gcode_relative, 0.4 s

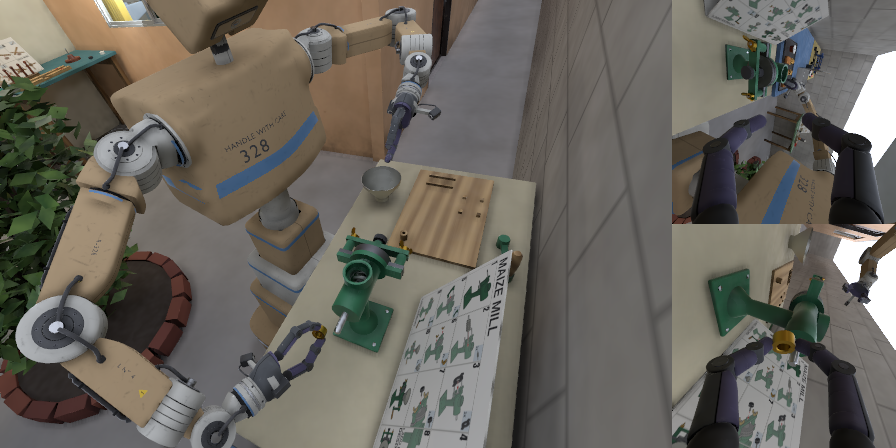R 391 -275 146, 12 97 -19, -21 21 95, 22, tips 0 -20 146, 0 19 146. L 342 122 326, 16 -91 -39, 26 -34 90, 41, tips 0 29 146, 0 -29 146. Base. Camera 656 -426 754, -48 50 -72, 81 58 -14

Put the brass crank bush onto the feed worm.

T1 G91 G1 X34.0 Y-26.2 Z12.7 A10.0 B9.3 C-6.1 S6.8
T1 M100 (thumb) 0.0 1.3 -1.1
T1 M100 (index) 0.0 -1.1 -1.1
